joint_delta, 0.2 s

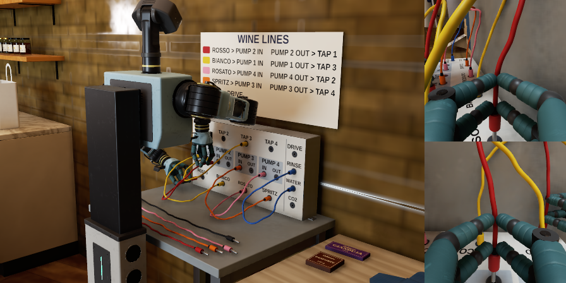R joints 76 -10 -93 72 75 -85 -9, 403 137 151, 3 0 -100, -2 100 0, 1, tips 19 -8 132, 19 8 132, -19 8 131, -19 -11 131. L joints 29 56 -65 63 150 -74 -125, 403 246 55, -1 -94 -34, -1 34 -94, 0, tips 19 9 129, 19 -5 128, -19 -9 130, -19 9 130. Torso joints 832. Base. Camera -916 -1327 663, 67 71 -21, 73 -68 1

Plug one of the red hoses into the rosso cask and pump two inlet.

R499496500481501504485499t500509497i500489496m500492497r500508497 L499478525477476487512500t500494497i500508496m500513494r500487494 B500500500
